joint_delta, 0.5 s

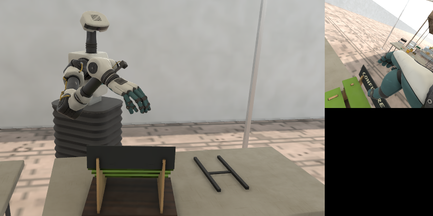R joints 50 54 86 45 -78 21, 568 -565 415, 41 10 -91, 85 -39 34, 79, tips 15 2 124, 21 96 126, 4 96 125, -12 97 121, -27 88 109. Torso joints 360. Base. Camera 1023 -1566 746, -33 90 -28, 93 35 5

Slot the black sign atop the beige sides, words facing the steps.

R527486505486470500500t500499500i500500500m500500500r500499500l499503499 B500500500
